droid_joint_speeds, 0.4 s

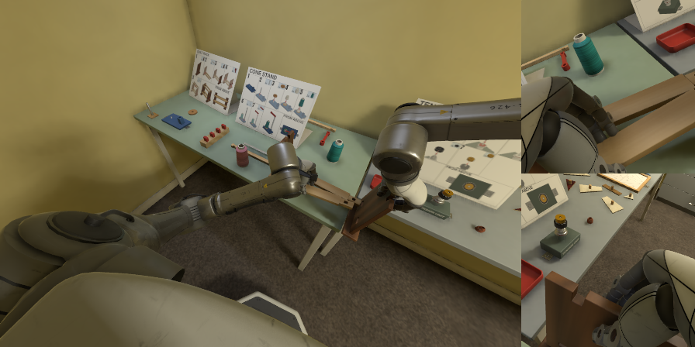R joints 103 51 -104 113 -98 88 2, 542 -186 179, 33 15 -93, -7 -98 -18, 6, tips 17 39 134, 25 62 135, 6 61 134, -11 60 130. L joints 29 22 -42 123 19 -90 56, 562 31 80, -6 -24 -97, -98 18 1, 30, tips 15 -28 134, 25 -74 135, 7 -75 135, -11 -75 131. Torso joints 677. Base. Head 23 49. Camera 128 31 613, 60 26 -75, 39 -92 0

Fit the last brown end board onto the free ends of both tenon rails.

[-0.02, -0.03, 0.01, -0.01, 0.05, 0.02, 0.06, 1.00, 0.000, 0.000, 0.000, 0.000, 0.000, 0.000, 0.000, 0.000, 0.000, 0.000, 0.000, 0.000, 0.00, 0.00, 0.00, 0.00, 0.00, 0.00, 0.00, 0.85, 0.002, 0.000, 0.000, 0.000, 0.000, 0.000, 0.000, 0.000, 0.000, 0.000, 0.000, 0.000, 0.000, 0.000, 0.000, 0.000, 0.00, 0.00]
